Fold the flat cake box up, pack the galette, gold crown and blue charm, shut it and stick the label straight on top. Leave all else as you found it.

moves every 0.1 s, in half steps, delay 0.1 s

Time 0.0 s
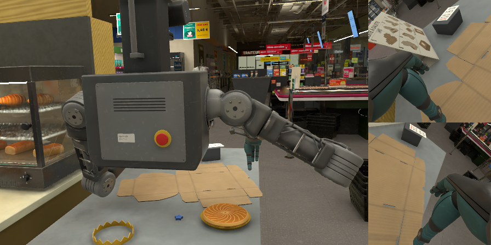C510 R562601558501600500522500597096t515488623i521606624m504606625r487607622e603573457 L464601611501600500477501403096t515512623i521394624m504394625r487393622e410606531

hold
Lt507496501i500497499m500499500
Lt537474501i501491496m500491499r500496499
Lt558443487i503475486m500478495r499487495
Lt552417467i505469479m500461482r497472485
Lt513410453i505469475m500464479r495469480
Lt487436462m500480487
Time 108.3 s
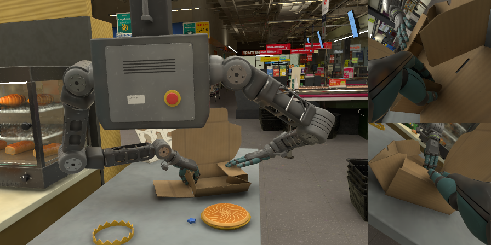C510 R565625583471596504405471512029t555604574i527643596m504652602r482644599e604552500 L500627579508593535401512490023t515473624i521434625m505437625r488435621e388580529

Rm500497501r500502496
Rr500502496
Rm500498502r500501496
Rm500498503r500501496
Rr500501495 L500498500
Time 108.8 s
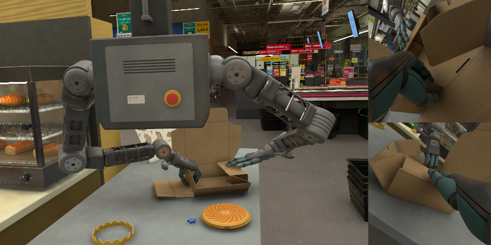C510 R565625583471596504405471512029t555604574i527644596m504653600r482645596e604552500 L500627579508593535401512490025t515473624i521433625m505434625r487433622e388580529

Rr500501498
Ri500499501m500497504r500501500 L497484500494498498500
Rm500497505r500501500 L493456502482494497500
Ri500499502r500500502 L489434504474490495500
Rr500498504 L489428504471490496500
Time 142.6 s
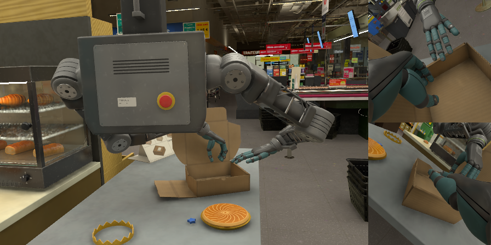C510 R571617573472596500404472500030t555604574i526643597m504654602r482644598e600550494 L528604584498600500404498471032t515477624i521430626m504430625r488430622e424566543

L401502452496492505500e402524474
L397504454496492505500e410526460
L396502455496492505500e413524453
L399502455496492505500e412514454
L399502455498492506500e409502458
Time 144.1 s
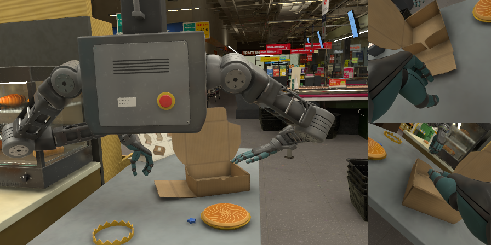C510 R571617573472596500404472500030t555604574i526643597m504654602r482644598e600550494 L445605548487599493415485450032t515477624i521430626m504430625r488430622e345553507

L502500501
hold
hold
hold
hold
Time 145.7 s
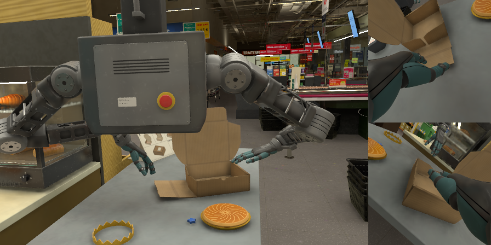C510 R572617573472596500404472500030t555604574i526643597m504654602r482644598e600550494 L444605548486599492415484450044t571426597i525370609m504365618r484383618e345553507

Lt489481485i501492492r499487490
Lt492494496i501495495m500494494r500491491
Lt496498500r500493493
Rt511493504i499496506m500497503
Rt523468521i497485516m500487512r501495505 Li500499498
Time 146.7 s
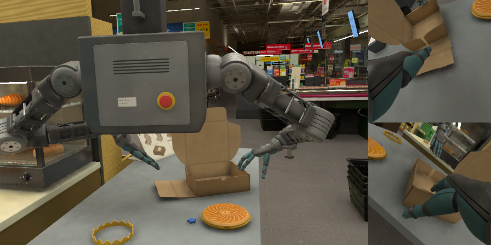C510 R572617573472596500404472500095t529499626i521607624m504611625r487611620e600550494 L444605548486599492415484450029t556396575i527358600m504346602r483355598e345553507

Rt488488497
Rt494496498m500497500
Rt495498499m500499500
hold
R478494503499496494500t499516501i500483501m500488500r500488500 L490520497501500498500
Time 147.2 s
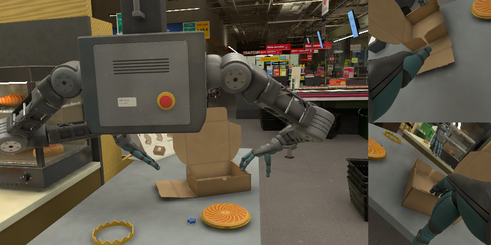C510 R572616574472596500404472500096t516488623i521605624m504607625r487607622e600550494 L444605548486599492415484450029t556396575i527359600m504346602r483355598e345553507

R434482511501494486500t500517501m500487500 L473556493505500494500
R402474514503492480500t500516501i500485501m500487500r500489500 L460584487504500491500
R394472516503490480500t500512500i500487500m500487500r500489500 L457592488506500489500
R400474518503490480500t500507500i500494500m500488500r500488500e487504535 L473594493508500489500
R401474519503490480500t500506500i500495500m500488500r500489500 L491598498508500489500
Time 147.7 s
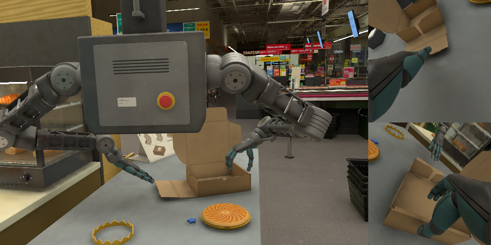C510 R550611578489599499401489492060t515509624i521582625m504586625r487588622e599551499 L436625546494600497414493449029t556396575i527359600m504346602r483355598e340548499

R413490513502492481500t500499500i500497500m500495500r500495500 L503578500504500491500
R436520510501494486500t500501500i500499500m500501500r500495500 L503538500
R461552506500496493500t500509500i499494500m499500500
R483576502t500504500i500499500m499498500 Lm500501501
R498580499t500509500i500494500m500496500
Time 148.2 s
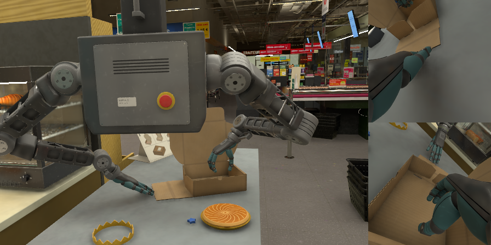C510 R535619580500600500401500487049t515516624i521578625m504581625r488580622e592556506 L437636546499600499414498449029t556396575i527359600m504346601r483355598e342552497

R501564498t500499500i500502500m500498500
R501546498
R501534498i500503500
R500522500t500498500 L512502501501500498500
R501516498 L530506507504500495500m500501502
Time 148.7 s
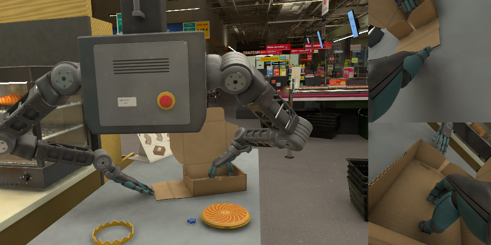C510 R535629580500600500401500487048t517516624i521579625m504579625r488580622e588560506 L437636546499600499414498449028t556396575i527359600m504347602r483355598e342552497

Rt497498500 L543504509504500495500
L548498509502502497500m503498498
Rt498506500i500505501m500501501 L547488507500502497500m504494493
Ri500504501m500500501 L544476505500502497500m508493492
Rt501511500i500501500m500499500 L545466506502504497500m506490489
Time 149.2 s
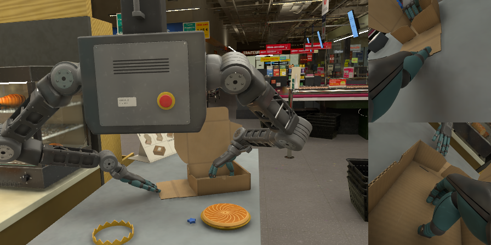C510 R536629581500600500401500487053t514508624i521574625m504578625r488580622e588560507 L446634549504600502415505448024t556396575i527359600m499355610r483355598e346557496

Rt501513500i500498500m500498500 L547466510505504494500m504496495
Rt501510500i500499500m500498500 L550464513506502489500m500500499
Rt501508500m500499500 L556460512507500488500m500501501
Rt501507500i500501500m500501500 L558458513510500487500
Rt501505500 L558462513508500486500m499500501
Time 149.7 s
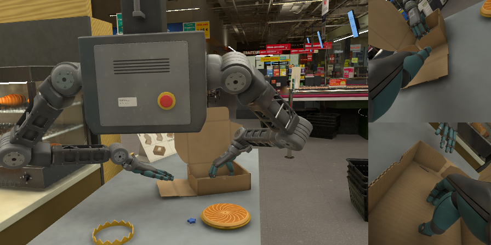C510 R536629581500600500401500487051t514511624i521576625m504577625r488580622e588560507 L463623553515599509415517450028t556396575i527359600m505347601r483355598e354565498

Ri500502500 L558466513508500486500
Rt501504500m500501500 L558472513509500484500
L556480512508500486500
L552488511507500488500
Rt501505500 L549494511507500490500
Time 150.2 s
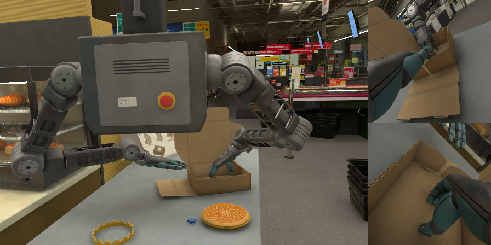C510 R536629581501600500401501487051t514511624i521576625m504577625r488580622e588560507 L477616556526595515418530451028t556396575i527359600m504347602r483355598e362572499

Rt501506500i500501501 L547504510506500492500
L546512509505500494500
L541520508
Ri500501500 L534530505496500505500
Rt501505500 L526536502490500513500
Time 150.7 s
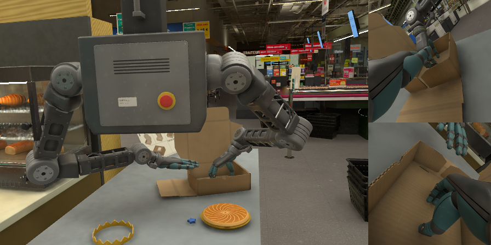C510 R536629581500600500401500487051t514511624i521576625m504578625r488580622e588560507 L491620560530594518419535452028t556396575i527359600m504347602r483355598e375580500

Ri500502500 L517530500492500514500
L506514499496500509500
hold
Rt501506500i500501500
hold
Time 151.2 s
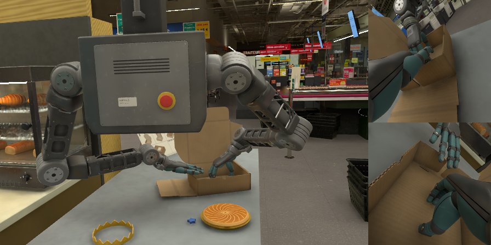C510 R536629581501600500401501487051t514511624i521576625m504578625r488580622e588560507 L493624560523596514417527451028t556396575i527359600m504347602r483355598e380581502

hold
hold
Rt501507500i500500501 L495502496
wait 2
Rt501506500i500501500
Rt501504500i500502500
Rt501502500i500503500 L492498497
L469484495499500502500
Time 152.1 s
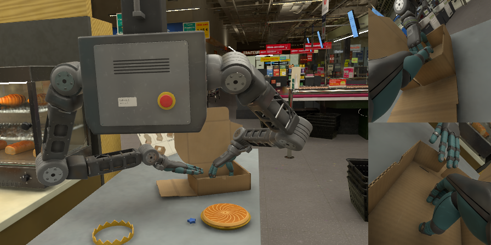C510 R536629581500600500401500487049t514513624i521576625m504578625r488580622e588560507 L493624560523596514417527451028t556396575i527359600m504347602r483355598e379581502

Rm500501500 L442472494496502505500
Rt501501500 L415476494494502508500
L400490493493502510500
Rt501501500 L396502485493502512500
L398508484493502512500
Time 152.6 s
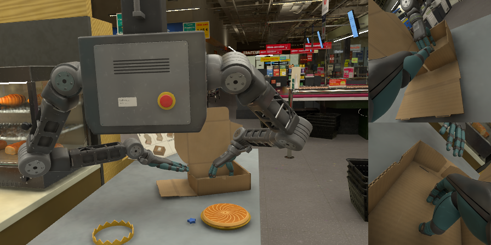C510 R536629581500600500401500487050t514512624i521575625m504579625r488580622e588560507 L471620558516598510415519451028t556396575i527359600m504347602r483355598e361570503

L400514480492502514500
Ri500503501 L399518478490500517500
L401520476490500517500
L405522477491500516500
L426532482492500511500
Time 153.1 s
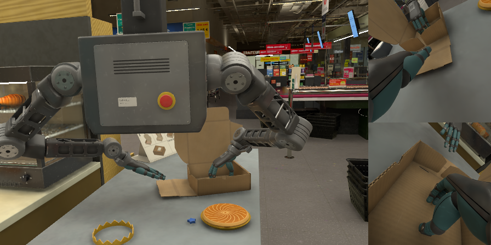C510 R536629581500600500401500487050t514512624i521575625m504579625r488580622e588560507 L447624553504600503413505451028t556396575i527359600m504347602r483355598e347557501

L452544487495500506500
L478556493499500502500
L495560496502500497500
L519542502504500495500
L534520505504500495500
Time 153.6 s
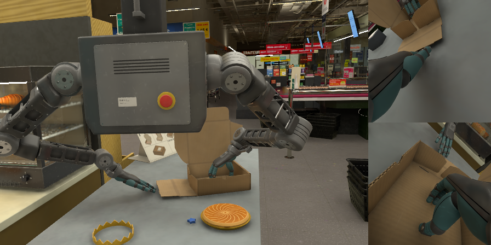C510 R536629581500600500401500487050t514512624i521575625m504579625r488580622e588560507 L440637552503600501413503451029t556396575i527359600m504346601r483355598e345555499

L542510507504500495500i500498497
L541506505502500494500m501501501
L532494504i500497496
L522480504
L519472504501500498500
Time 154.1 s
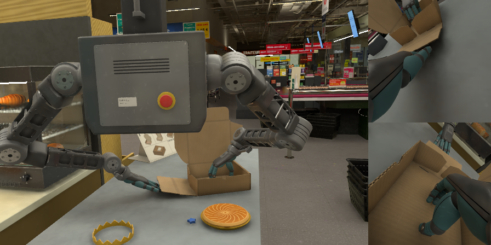C510 R536629581500600500401500487050t514512624i521575625m504579625r488580622e588560507 L449637554507600503413507451028t556396575i526359600m504347602r483355598e349561499

L518472503i501497497
L510482500
hold
Li500499498
hold
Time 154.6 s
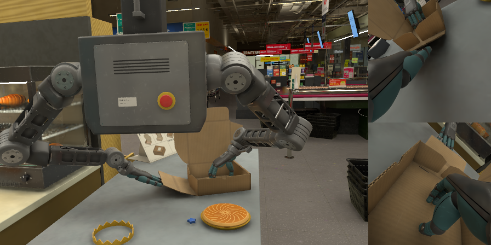C510 R536629581500600500401500487050t514512624i521575625m504579625r488580622e588560507 L452632555508600504413509451030t556396575i527356597m505347602r483355598e350562500

L502498497i500501500
L520482503502500497500
L541466508504500495500
L554458511506500492500i500501501
L557456510507500488500
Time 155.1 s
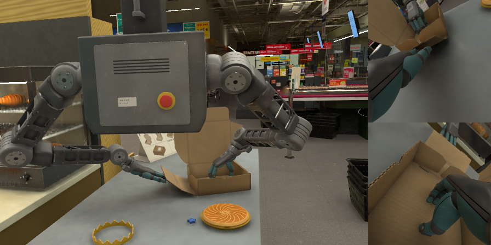C510 R536629581500600500401500487050t514512624i521575625m504579625r488580622e588560507 L460626556511599506414513451028t556396575i527358598m504347603r483355598e354565501

L559458511508502486500i500500501m500499499
L559464511509502484500i500498499
L559470511509500484500m501497496
L556476512508500486500
L554484511508500486500i500499499m501496495
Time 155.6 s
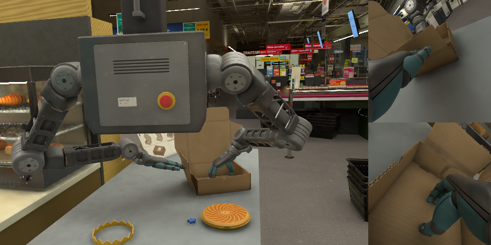C510 R536629581500600500401500487050t514512624i520575625m504579625r488580622e588560507 L476617560524596513416528453029t556396575i527356597m504349604r483355598e363572502

L552492511508500489500i500499498m501497497
L548502509506500492500m501497497
L547508510505500494500
L544518508i500499498
L541528505499502502500i500499498
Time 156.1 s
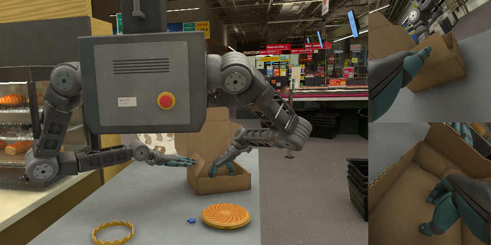C510 R536629581500600500401500487050t514512624i521575625m504579625r488580622e588560507 L489617563532593518419537454029t556396575i526358599m503346601r483355598e374579502

L533534502493502510500
L524536501490502517500m502499499
L513526500492500514500i502498497m501500501
Li503498496m500502502
Lm499502502
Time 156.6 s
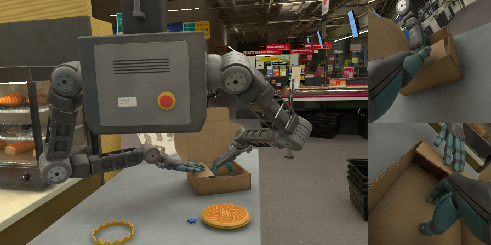C510 R536629581500600500401500487050t514512624i521575625m504579625r488580622e588560507 L495623564525596514417529453030t556396575i526358599m505345601r483355598e381581505

Li502498496
R499510492 L496506495i502498496
R501476496 L498512493498500506500i502498496
R501436498500502500500 L498516493i502499495m499501502
R500408507i501502500 L501514496496500505500i502499496m499502502
R493410510 Lm499503503
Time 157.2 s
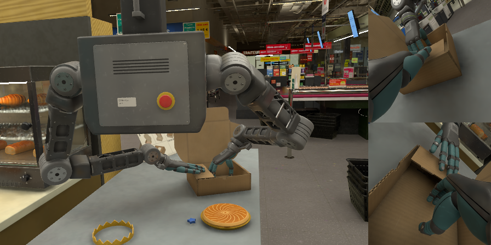C510 R536623580500600500401500487050t515513624i520578626m504579625r488580622e590558506 L495625563524596514416528453031t556396575i527356596m505345600r483355597e382582505

R470430510500498497500 Li500501500m500503503r500501501
R447450511499498494500e489492534 Li499501502
R423472513499496494500 Li499501503
R409484515500494493500 Li499501503m500503504
R402490514502492491500 L496504499r500502502
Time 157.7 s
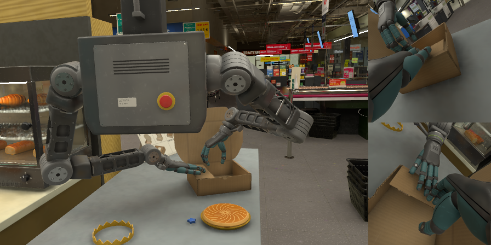C510 R523606584504600500401504486051t515513624i521579626m504579625r488580622e587556515 L495625563523596513416527453030t556396575i527357596m504346601r482354597e382582505

R406492512502492491500 Li499499500m500503504
R420500510502494491500 Li499500501
R440512507503496490500 Li499500500
R466530502504498488500 Lm500502502
R487540500504498488500
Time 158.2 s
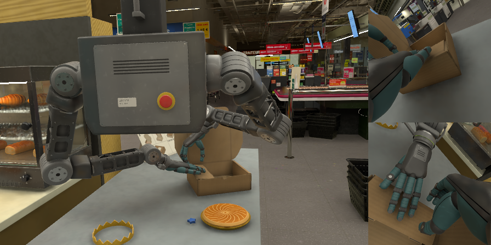C510 R504606587512599502403512481051t515513624i521579626m504579625r488580622e576558525 L495625563523596513416527453030t556396575i526356597m504346602r482355597e382582505

R498534499503500490500
R503522500 Li501500500m500503503
R503516500501500498500
R504514501501500498500
Lr500501502
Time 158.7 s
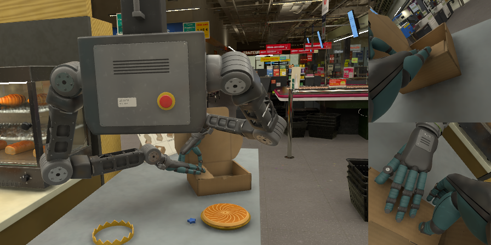C510 R503614587520598504404520480051t515513624i521579626m504579625r488580622e573560526 L495625563523596513416527453029t556396575i527357597m504347602r482355597e382582505

hold
Lr500501501
Lr499500500
Lr500500499
Lr500501501
hold
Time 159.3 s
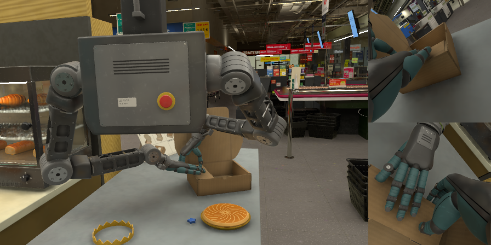C510 R503614588520598504404520481051t515513624i521579626m504579625r488580622e573560526 L495625563523596513416527453029t556396575i527357597m504347602r482355597e382582505

R500500503
hold
hold
hold
R502512497497500510500t500512501i500488500m500489501r500488500 L496488495499502502500
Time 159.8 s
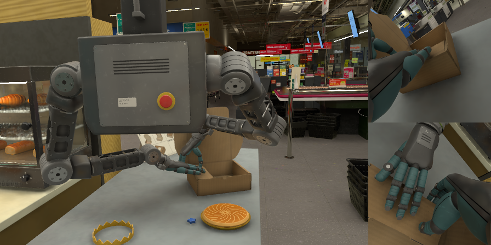C510 R504614588520598504404520481051t515513624i521579626m504579625r488580622e573560526 L495625563523596513416526453029t556396575i527357597m504347602r482355597e382582505

R504526495493498522500 L491478488500506500500
R504534495493498527500t500508500i500496499m500493500r500493500 L485488476501512498500m500500501
R501538498494500528500t501510498i499498499m500502499 L480506470501516498500m500498498r500499499
R501540496494500528500t501508498r500501500 L487510478
R498536496494500528500t500502499i500501500m500504500 L494504491m500498497
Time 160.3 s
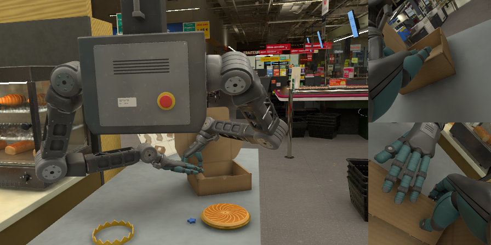C510 R503620588502600501402502479035t515521625i521572625m504571625r487571622e573563522 L492623559524596512413527459029t556396575i527357597m504347603r482356598e376579506

R498532496493500527500 L500500497498500499500m500497496
R498528496493500527500t500503500i500496500m500496500r500498499 Lm500497496
R498522499495500524500
R500518497497500518500r500498499
Rt500504500i500495499m500497500
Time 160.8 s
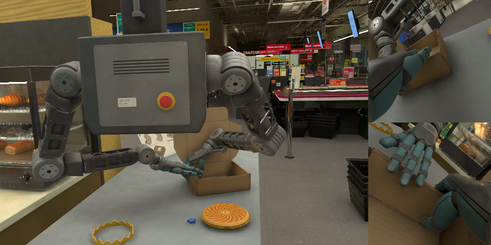C510 R502626587478598495405478480029t515526623i521570625m504572625r487571621e570567519 L491624558525596511412528460028t556396575i527357597m504349605r482355597e375579506

R500508497498500503500t500504500i500494499m500497500
Rt500505499
Rt500507499i500494499m500497499r500499500
Rt501508498i500493498
Rt501509498r500498500
Rt501510498i500492498 L503500500
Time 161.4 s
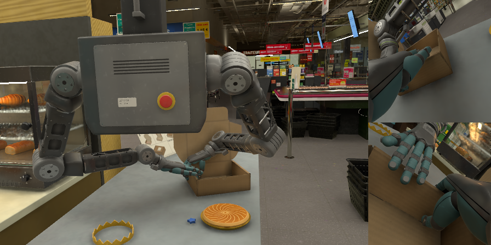C510 R502626587475597495406474480026t515528623i521568625m504569625r487570621e569568519 L491624558525596511412528460028t556396575i527357597m504349606r482355597e375579506

Rt501511497m500497499
Rt501512497i499491498r500498500
Rt501513497i499490498m500496499r500497500 L500500500
hold
Rt501515496i500489497m501495498r500497499
Rt501516495i500488497r501496499
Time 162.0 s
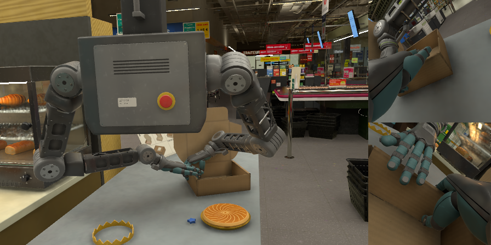C510 R502626587475597495406474480025t515528623i521568625m504569625r487570622e569568519 L492624558525596511412528460028t556396575i527357597m504349606r482355597e376579506

R497508498t501517495
R494508495t501518495i499488497
R494508495t501519494i499487496m500495498
R492508494500500500500
R489506494500500497500t502521493
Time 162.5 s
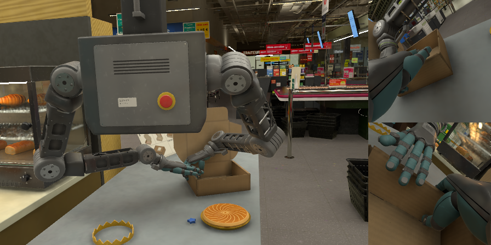C510 R501627587475597495405475480023t515529623i521566625m504567624r488568621e569568519 L492624558525596511412528460028t556396575i527357597m504349606r482355597e376579506

R489506494501500496500
R492506494501500496500t502524492i499485496m500493499r500496499
R496506495499500494500t502525491i499484495m500492498
hold
Rt503525491i500483495m500492498
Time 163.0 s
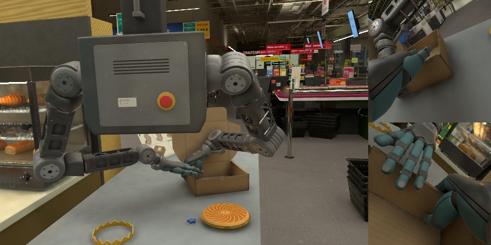C510 R499627587479598495404479480017t515533623i520564624m504565624r488567621e569568519 L492624558525596511412528460028t556396575i527357597m504349606r482355597e376579506

hold
Rt503523491i500484495m500493498r500497500
Ri499484495m500493498r500499500 L500500500
Rt502521491r500499500
Rt502522491i499485495m500494499r500498500
